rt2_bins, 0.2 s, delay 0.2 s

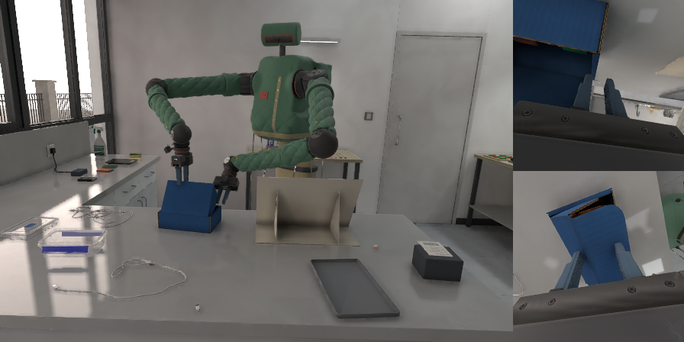R 753 -11 198, -1 0 -100, -91 -42 0, 51. L 647 124 109, 68 34 -65, -44 90 0, 20. Base. Camera 1652 1192 590, -74 -63 -23, -65 76 2

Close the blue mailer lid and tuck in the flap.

0 127 131 126 128 127 132 137 126 128 120 128 128 131 209 128 128 128
